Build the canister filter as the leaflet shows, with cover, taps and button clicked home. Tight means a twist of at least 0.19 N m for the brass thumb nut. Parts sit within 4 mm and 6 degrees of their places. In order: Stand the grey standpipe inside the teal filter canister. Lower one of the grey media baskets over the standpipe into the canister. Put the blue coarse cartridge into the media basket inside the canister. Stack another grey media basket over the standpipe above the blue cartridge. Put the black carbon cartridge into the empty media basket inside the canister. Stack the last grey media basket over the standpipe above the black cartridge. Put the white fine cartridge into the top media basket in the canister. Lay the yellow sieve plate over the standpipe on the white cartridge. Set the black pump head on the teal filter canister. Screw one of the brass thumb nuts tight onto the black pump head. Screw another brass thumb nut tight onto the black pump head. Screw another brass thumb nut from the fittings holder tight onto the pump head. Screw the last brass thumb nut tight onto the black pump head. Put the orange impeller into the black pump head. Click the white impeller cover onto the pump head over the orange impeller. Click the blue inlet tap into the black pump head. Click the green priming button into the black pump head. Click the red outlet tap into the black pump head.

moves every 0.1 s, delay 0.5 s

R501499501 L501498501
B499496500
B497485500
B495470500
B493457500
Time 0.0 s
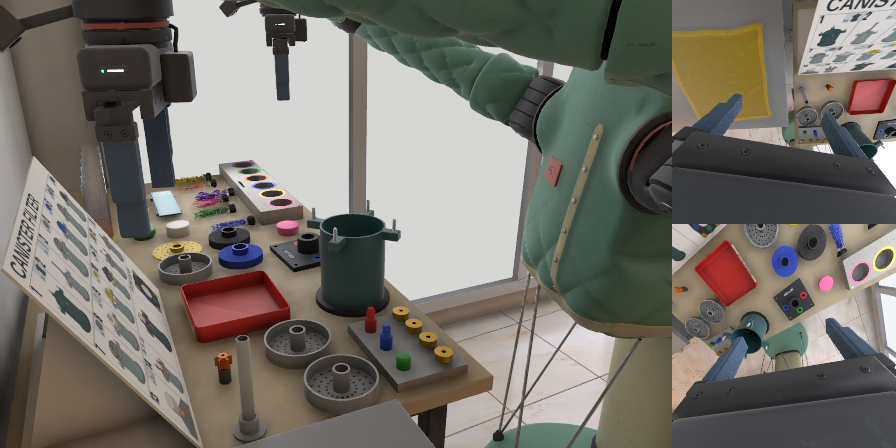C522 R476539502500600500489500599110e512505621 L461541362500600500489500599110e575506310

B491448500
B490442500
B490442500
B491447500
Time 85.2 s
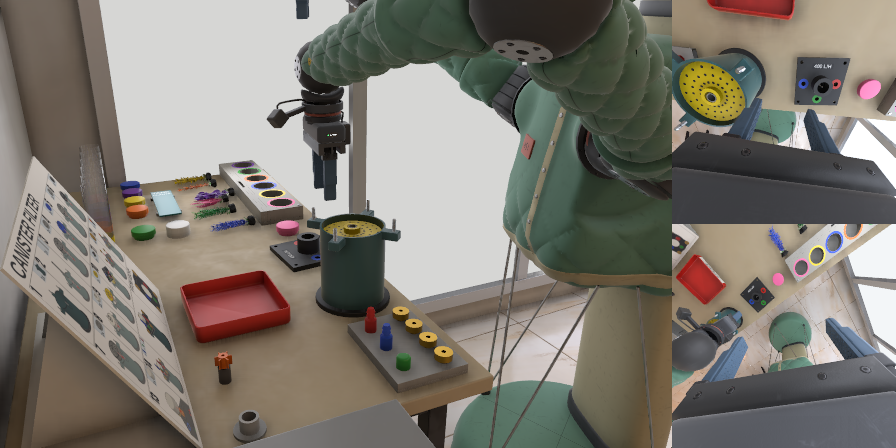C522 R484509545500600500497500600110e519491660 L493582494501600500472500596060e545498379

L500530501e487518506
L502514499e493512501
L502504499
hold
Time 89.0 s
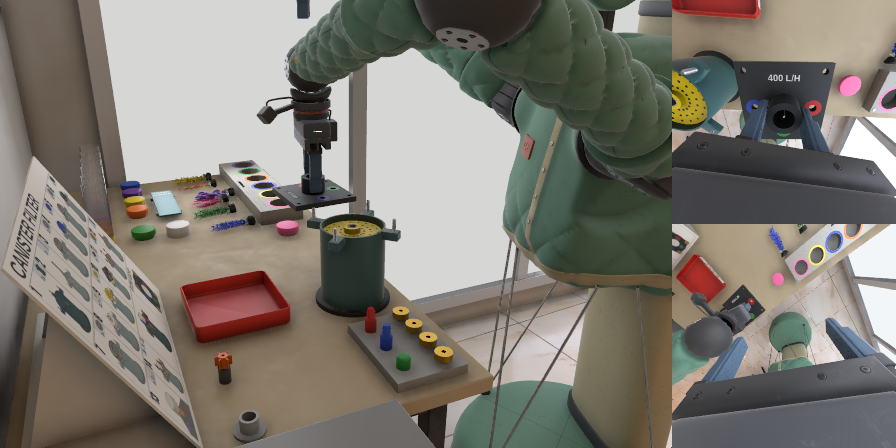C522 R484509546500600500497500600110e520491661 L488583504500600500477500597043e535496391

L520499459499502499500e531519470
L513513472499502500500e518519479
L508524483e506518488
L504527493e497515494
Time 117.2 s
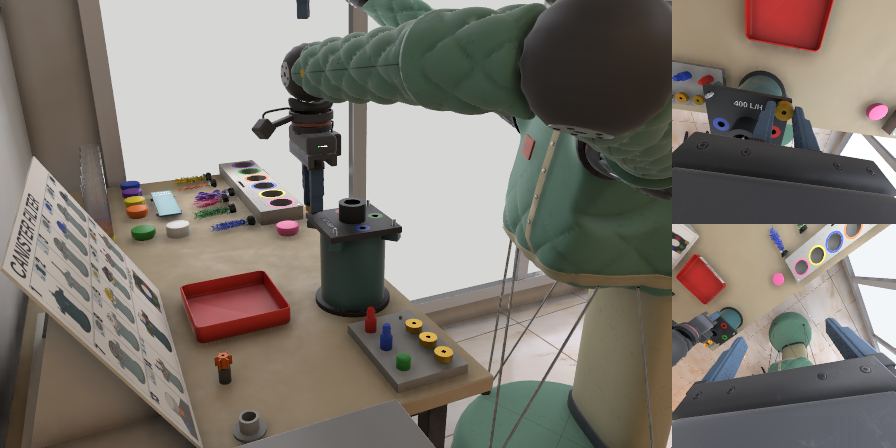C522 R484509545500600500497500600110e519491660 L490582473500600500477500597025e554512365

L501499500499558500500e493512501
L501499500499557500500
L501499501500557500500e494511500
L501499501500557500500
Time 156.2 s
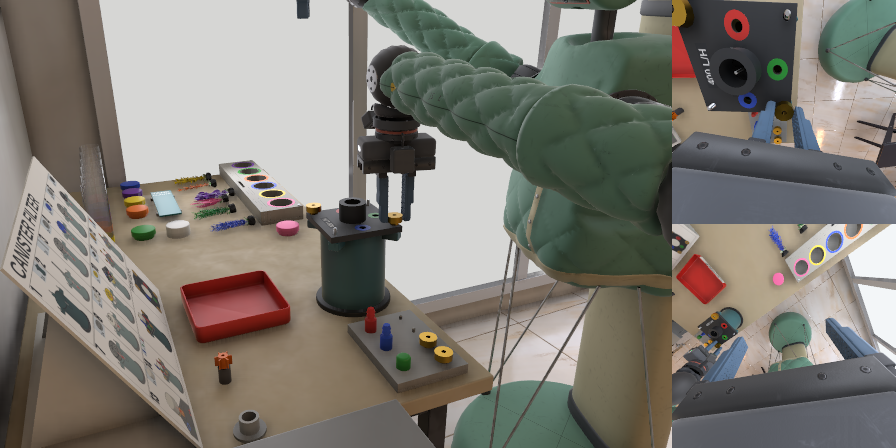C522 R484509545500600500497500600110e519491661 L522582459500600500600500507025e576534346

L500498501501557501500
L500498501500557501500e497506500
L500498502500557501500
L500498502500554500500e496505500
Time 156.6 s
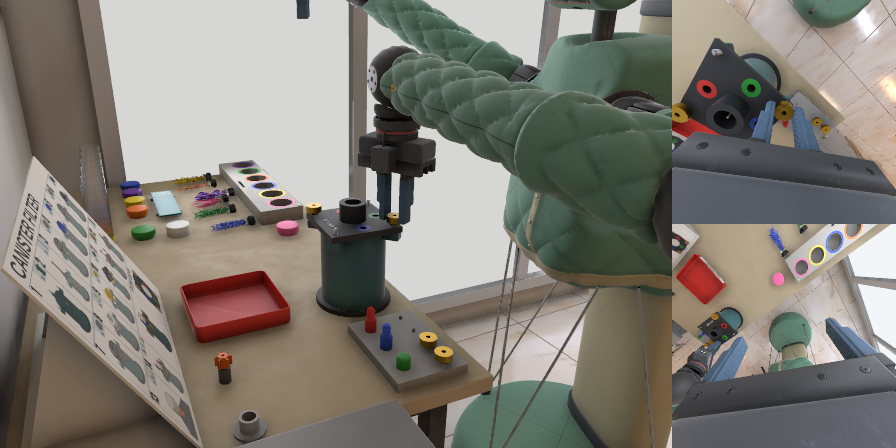C522 R484509545500600500497500600110e519491661 L522582459500600500572499430025e575536346

L500498501500541500500
L500498501500524501510
L500498501500505501507
L500498502500487500500
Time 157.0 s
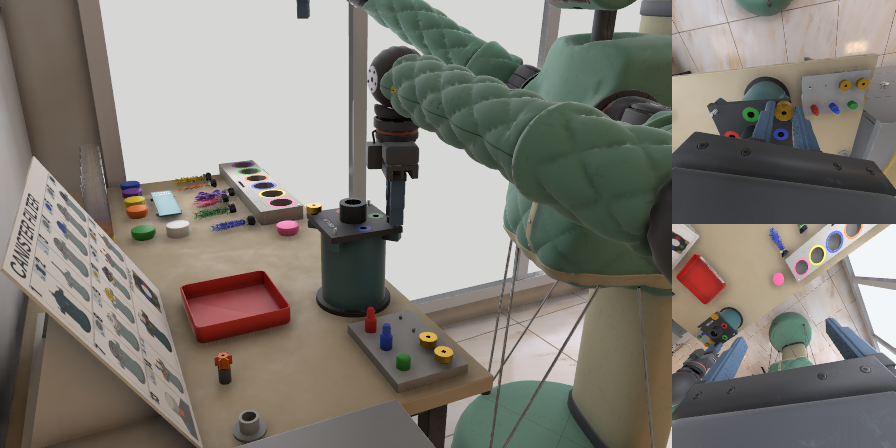C522 R484509545500600500497500600110e519491661 L522582459500600500496500400025e575539346

L501498502500467500500e498497501
L501499501500452500500
L501499501500444500500e500494501
L501499501500443500500
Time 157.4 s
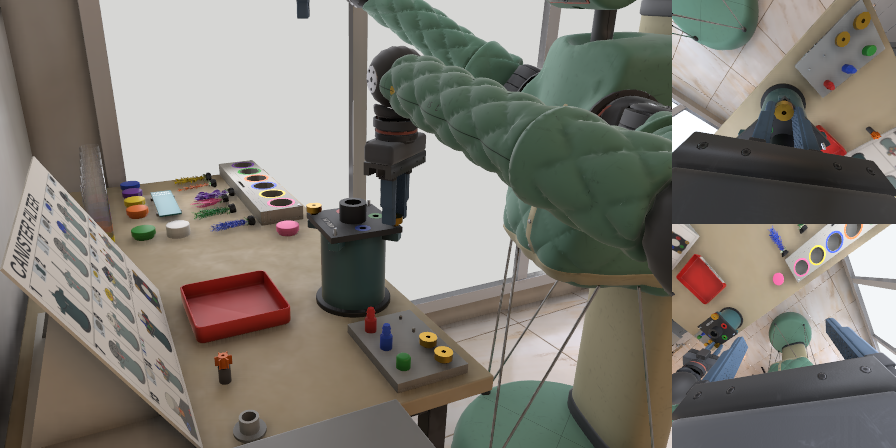C522 R484509545500600500497500600110e519491661 L522582459500600500443500418025e574541346

L501498501500443500500
L501498501500442500500e499494502
L501498501499443500500
L501498501499443500500
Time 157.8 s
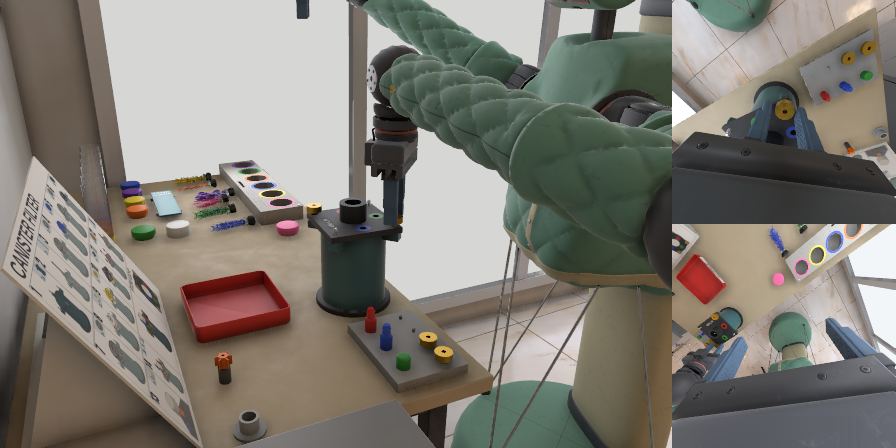C522 R484509545500600500497500600110e519491661 L522582459500600500478500402032e574539346

L501499501500444500500e499496501
L501498501500444500500
L501498501500443500500
L501499501500443500500e499495502
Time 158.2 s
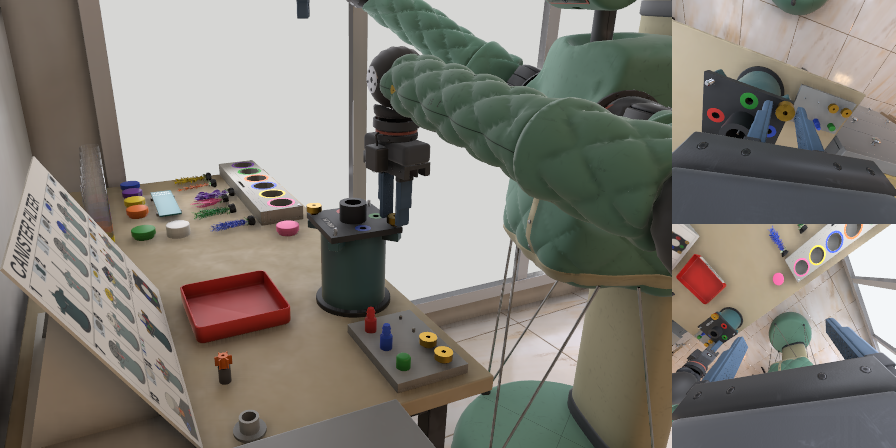C522 R484509545500600500497500600110e519491660 L522582459500600500558500419032e575537346

L501499501500443500500
L501498501500444500500
L501498501500443500500e498494503
L501498501500444500500
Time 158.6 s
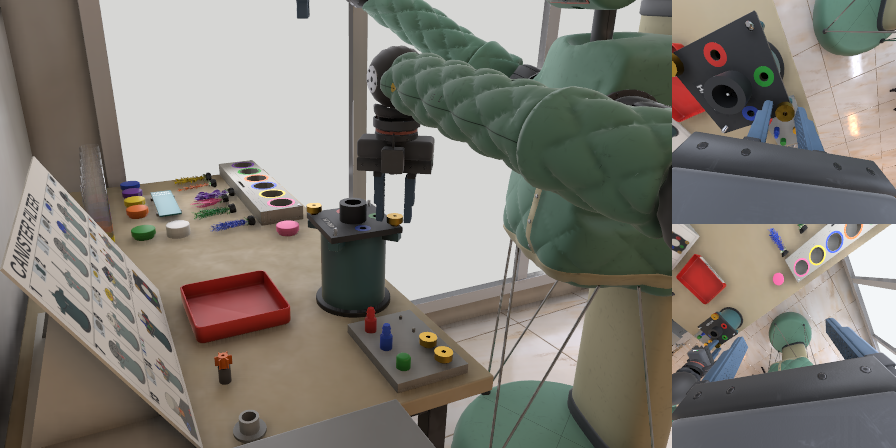C522 R484509545500600500497500600110e519491660 L522582459500600500599500488032e576534346

L501498501500444500500
L501499501500444500500e498494503
L501499501500443500500
L501498502500444500500
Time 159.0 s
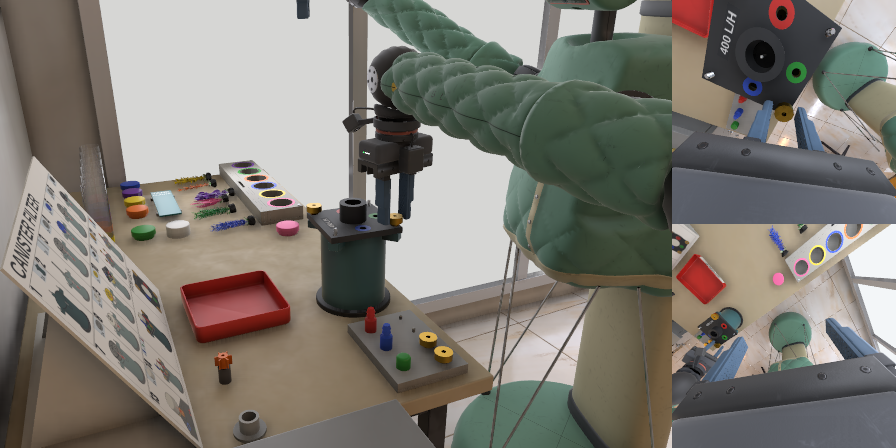C522 R484509545500600500497500600110e519491660 L522582459500600500581500558032e577532346

L501498501500444500500e499494502
L500498501500442500500
L501498501500442500500
L501499501500446500500e499494502
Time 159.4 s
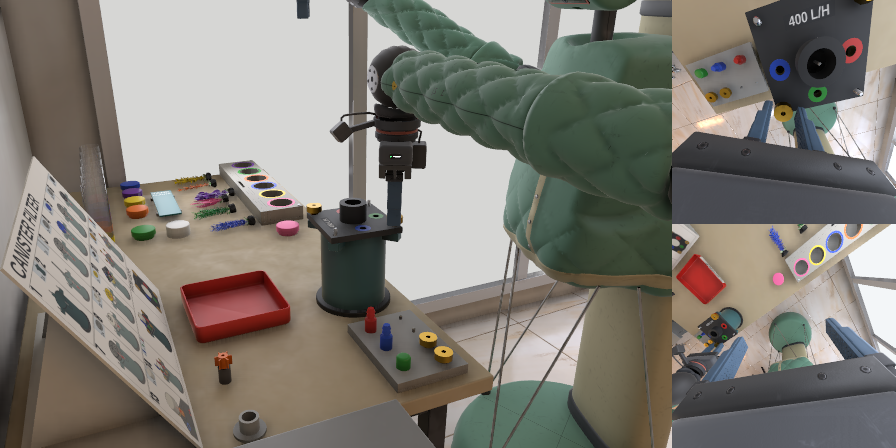C522 R484509545500600500497500600110e519491660 L522582459500600500501500600032e577529346

L501499501500459500500
L501498501500474500500
L501498501500487500500
hold
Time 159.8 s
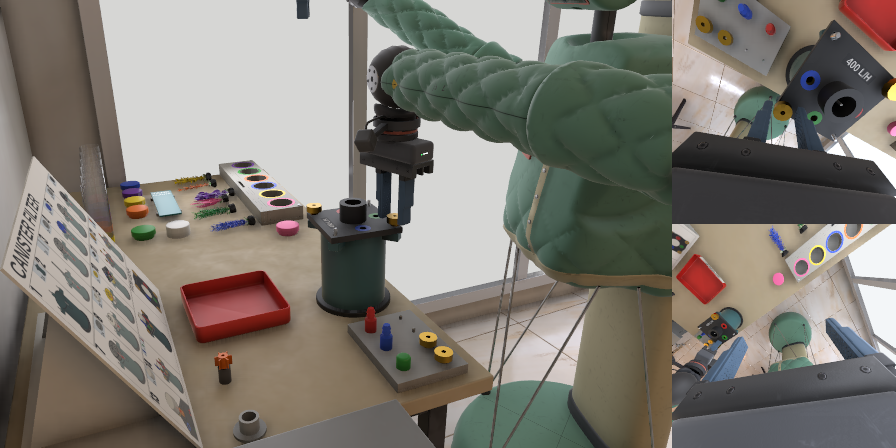C522 R484509545500600500497500600110e519491660 L522582459500600500435500576032e578527347

hold
L501499501500508501489
L501499501500518501500
L501499501500534500500e496502501
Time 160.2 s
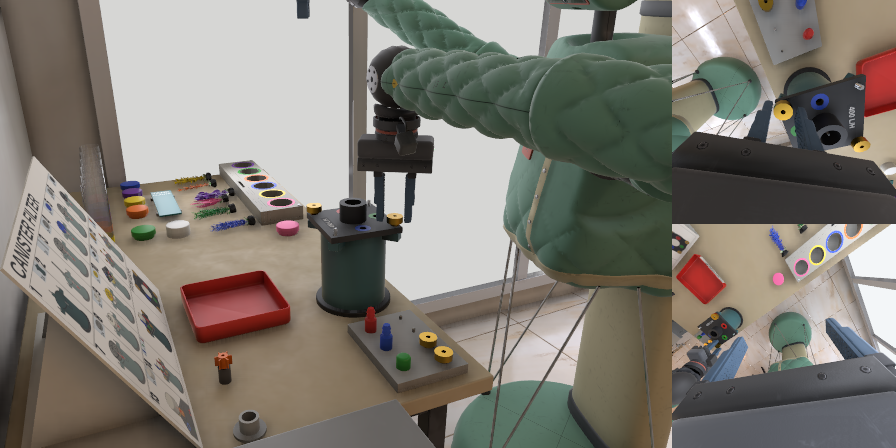C522 R484509545500600500497500600110e519491660 L522582459500600500401500514032e579525347

L500498501500548500500
L499498502499555500500
L500498502499557500500e493507500
L500498502500557501500
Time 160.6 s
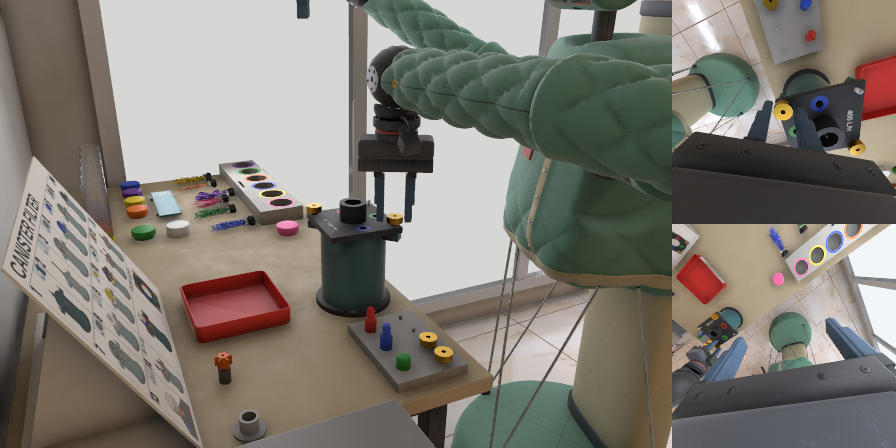C522 R484509545500600500497500600110e519491660 L522582459500600500401500511032e579525347

L500499501500558501500e496508500
L500499501500557500500
L500499502500558500500e495506501
L500498502500557500500
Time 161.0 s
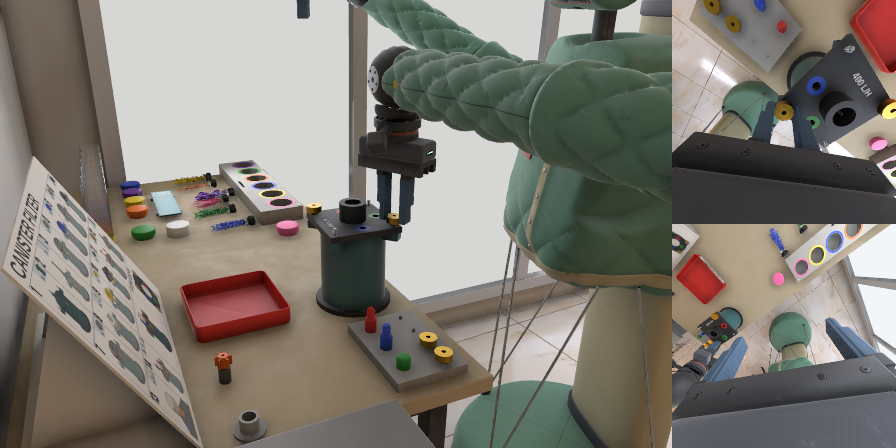C522 R484509545500600500497500600110e519491660 L522582459500600500428500570025e578527347

L499498502500556501500
L499499502500557501500e496508499
L500499502500558500500
L500499502500558500500e495505501
